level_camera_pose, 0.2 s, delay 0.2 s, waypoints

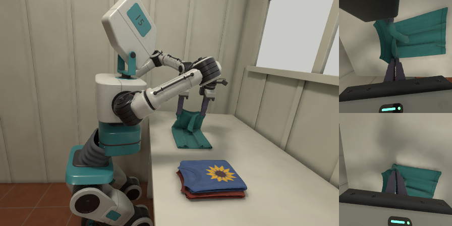R 222 300 1035, -2 96 28, 7 28 -96, 4. L 83 300 1025, -2 96 27, 8 28 -96, 4. Base. Camera 434, 3 29 96, 100 -9 0
R556575509498596528507528404004 L521575506498596527508528404004 B500500500

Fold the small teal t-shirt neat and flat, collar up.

R552575518497596528512528405001 L517575513497596527511528405002 B500500457
